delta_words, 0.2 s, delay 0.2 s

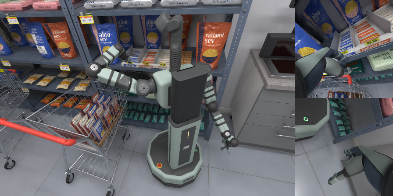R 549 1226 703, 19 97 -13, -5 15 99, 81, tips 13 -10 103, 18 89 104, 3 90 105, -11 90 102. L -190 635 1135, 23 97 11, 17 7 -98, 20, tips 13 -23 105, 20 -57 106, 6 -54 105, -9 -33 57. Base. Camera 1631, -5 67 74, 100 8 0

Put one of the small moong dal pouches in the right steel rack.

R right 0 L right 0 open 61t500533498i498468498m498465500r498444546
